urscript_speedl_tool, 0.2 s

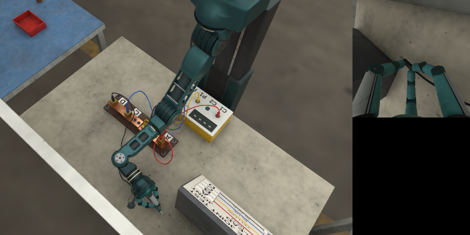R -43 1175 208, 41 80 -44, -55 60 58, 13, tips 0 -25 152, 9 5 150, -8 5 149. Base. Camera 1228, 3 89 46, 100 -4 0

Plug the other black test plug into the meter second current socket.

speedl(in_tool([0.003, -0.009, -0.024, -0.02, 0.02, -0.04]), a=5)
rq_move(255)
set_thumb([0.000, 0.000, 0.000])
set_index([0.000, 0.000, 0.000])
set_middle([0.000, 0.000, 0.000])
set_base([0.000, 0.000, 0.00])
